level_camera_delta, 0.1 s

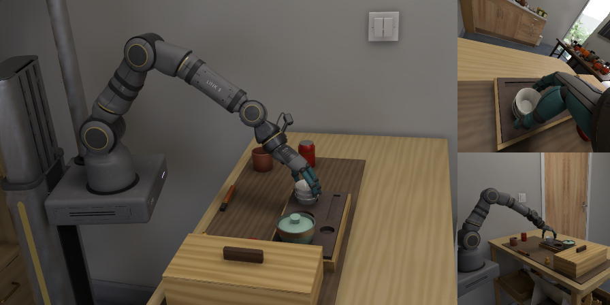R 132 683 1246, 29 95 15, 48 -1 -88, 72, tips 13 -3 105, 17 81 105, 3 81 106. Base. Camera 767, -4 42 91, 100 8 0

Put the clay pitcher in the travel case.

R500487501500499500505t500497500i501503500m500503500 B500500500
